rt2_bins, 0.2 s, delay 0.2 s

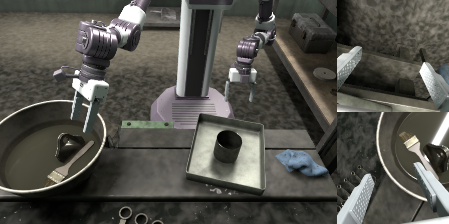R 713 -426 815, 41 -29 -87, -75 -64 -14, 69. L 315 153 576, 26 0 -97, 0 100 0, 104. Camera 1226 -204 1348, -73 3 -69, 1 100 3

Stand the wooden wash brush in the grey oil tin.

0 134 100 134 116 139 149 91 128 128 128 128 128 128 0
